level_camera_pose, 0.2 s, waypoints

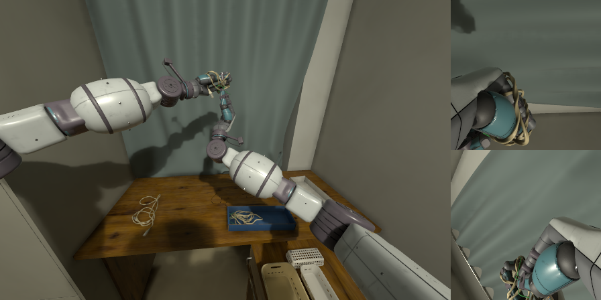R -6 27 683, -16 -98 12, 33 6 94, 0, tips 21 47 154, 26 61 154, 8 56 79. L 2 -41 704, 93 -35 8, -4 -32 -95, 0, tips 15 -57 152, 30 -57 153, 5 -65 156. Base. Head 0 23. Camera 770, 0 39 92, 100 0 0
R499507421484402512533506594000t500500500i500500500m500500500 L501490426593465508496468405000t500500500i500500500m500500500 B500500500 E500500

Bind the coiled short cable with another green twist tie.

R499507421472404508535498594000t504533486i505472486 Lt507488496i499505498m501508496
